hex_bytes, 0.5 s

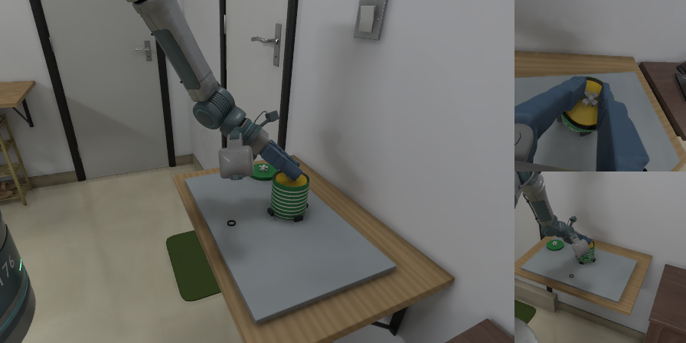R 106 345 658, 80 59 -12, -6 -12 -99, 24. Camera 477, 2 46 89, 100 -4 0

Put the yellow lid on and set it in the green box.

7AB7FE82C800800800D3E
